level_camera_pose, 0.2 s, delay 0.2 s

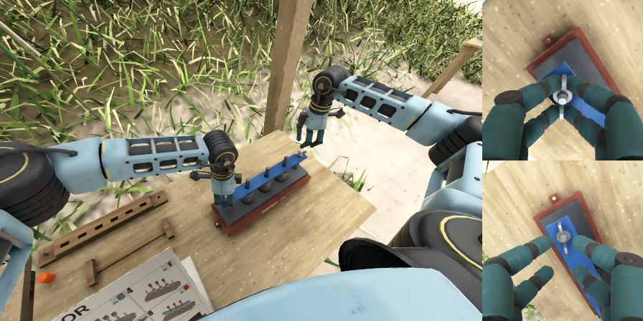R 234 445 459, 0 100 1, 12 1 -99, 20, tips 19 -19 131, 19 18 131, -19 18 131, -19 -18 131. L -47 506 267, 0 100 0, 5 0 100, 0, tips 18 9 131, 19 -7 132, -19 -9 131, -19 7 131. Base. Camera 675, 0 77 64, 100 0 0
R558611365500600501512501401020t500500500i500500500m500500500r500500500 L488626317500600500505500600000t500500500i500500500m500500500r500500500 B500500500

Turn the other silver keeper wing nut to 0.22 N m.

Rr500499500 L488626317500600500532500595000t500474484i500539470m500537473r500465473
